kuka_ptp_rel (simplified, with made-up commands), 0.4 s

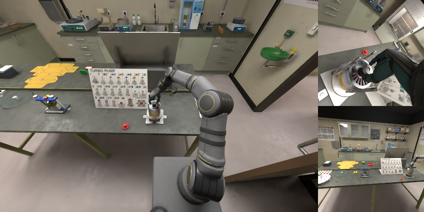R joints 15 42 39 75 16 73 -99, 485 191 167, -1 6 -100, -36 93 5, 20, tips 12 17 104, 13 62 105, 6 37 62. Torso joints 570. Base. Head 0 50. Camera 17 159 688, 64 0 -77, 0 -100 0

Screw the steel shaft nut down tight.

PTP_REL {A1 -8.44, A2 9.88, A3 0.22, A4 -18.00, A5 -8.24, A6 18.11, A7 -11.36}
